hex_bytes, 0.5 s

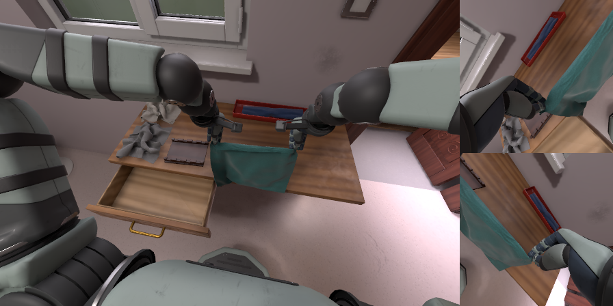R 173 387 288, -3 97 -23, 10 23 97, 0, tips 6 42 100, 15 42 104, 3 51 106, -11 41 103. L -38 398 322, -5 98 -21, -23 -21 -95, 0, tips 11 -35 103, 17 -43 106, 3 -43 105, -10 -38 103. Base. Head 10 55. Camera 1411, 0 82 57, 100 0 0

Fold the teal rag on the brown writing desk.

7FD84881E7EB8027FEFFF8008008007FC80D8078008008008008008007FB7C481C80D80A804FFF800800800800800800800800800800800800800800800800800
